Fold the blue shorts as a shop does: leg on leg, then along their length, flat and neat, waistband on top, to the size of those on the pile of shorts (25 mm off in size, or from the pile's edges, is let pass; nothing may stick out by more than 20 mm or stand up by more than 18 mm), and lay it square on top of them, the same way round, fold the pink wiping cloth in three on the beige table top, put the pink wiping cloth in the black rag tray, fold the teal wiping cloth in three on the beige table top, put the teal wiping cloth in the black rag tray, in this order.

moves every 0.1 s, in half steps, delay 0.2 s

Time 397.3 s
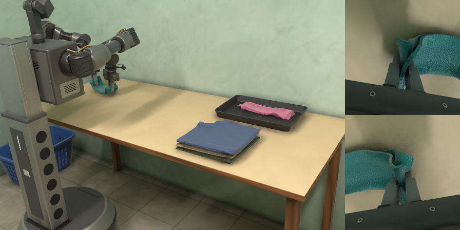C523 R397690809486598514568520429011e440600753 L367690840513598486568480429011e302597838

R501474498 L500474500
R501480498 L500478500
R501486498 L500486500
R500492500 L500494500
hold
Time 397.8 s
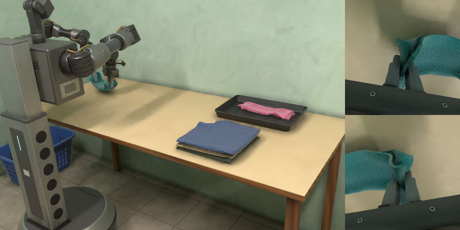C523 R397685809486598515568520429011e441596752 L367685840514598485568480429010e301594838

hold
hold
R502490501500498500507 L500490500500500500507
R504478500502498501492 L502478501500500500492
R509464499501498503496 L504466500500500500496
R512458496499498502494 L508462497500498500494
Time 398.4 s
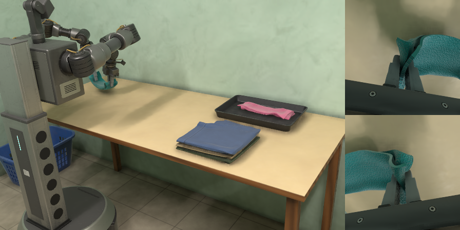C523 R397682809486598515568520430012e441595752 L367683840514598485568480429012e301592837

R518454499500498500495 L513456495500498500494
R522456498500496500495 L517454496498496499494
R529460499500496500495 L521458496
R533464498500496500500 L525464493500496500500
R538468496500494500500 L530468491500494500500
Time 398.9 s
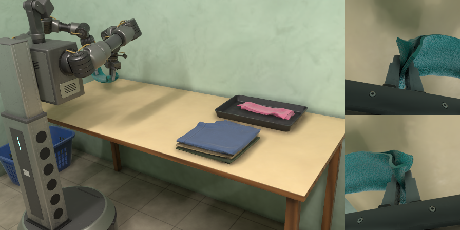C523 R402671809485598515570521431011e444588748 L370672839515598485569479431010e302586836

R543470496500492500500 L534468490501492498500
R549472496500492500500e517474479 L539470490501492498500e531478487
R552474495500492500500 L542472487500492500500
R556476495500490500500 L549474486500490500500
R561480495500490500500 L554478483500490500500
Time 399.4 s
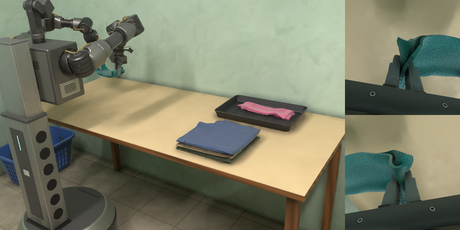C523 R413664808484598514573521435011e449582743 L379664837516598486573479435010e309581833

R562484495500490500500 L554482483500490500500
R561488495500490500500 L553486483500488500500
R556492495500490500500 L550490484500488500500
R552492495501490498500 L545494486500490500500
R543496496501492498500 L537496489
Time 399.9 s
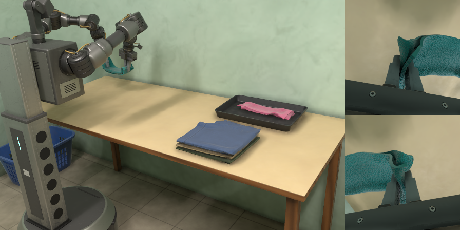C523 R428660807483598512578521441011e453580738 L393660833517598487578479441010e321580828

R531498498500494500500 L527498492500494500500
R518500499 L515500495
L505500498
hold
hold
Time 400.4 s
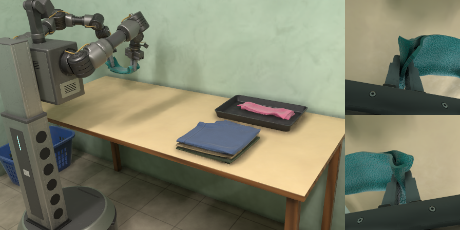C523 R435660806482598512580521444011e455579737 L399659831517598488580479444010e327581826

hold
hold
B500500497
B499500491
B498500483
B498500476
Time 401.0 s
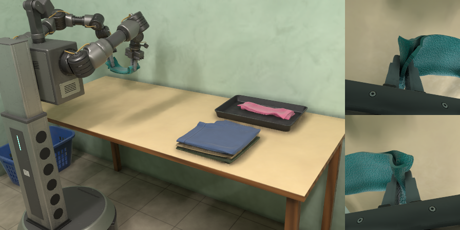C523 R436660805483598512580521444011e455579736 L400659831517598488580479443010e328581826

R502498496 L502498496 B497500469
R502500496 L503500497 B496500463
B495500457
B495500452
R501498498 B495500446
